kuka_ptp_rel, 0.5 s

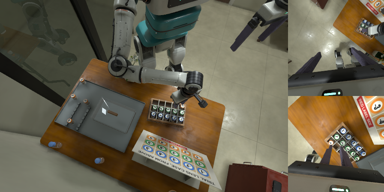R joints 62 30 -66 92 -115 99 50, 487 -144 97, 1 0 -100, 8 -100 0, 32. L joints 106 32 -74 97 -72 112 -109, 420 134 379, 0 0 -100, 0 -100 0, 128. Torso joints 366. Base. Camera 652 -419 852, -34 15 -93, 38 93 1

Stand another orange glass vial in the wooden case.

R: PTP_REL {A1 -5.83, A2 20.51, A3 4.02, A4 15.15, A5 4.30, A6 -2.58, A7 -4.62}
L: PTP_REL {A1 -0.03, A2 0.07, A3 0.01, A4 0.01, A5 -0.01, A6 -0.01, A7 -0.05}
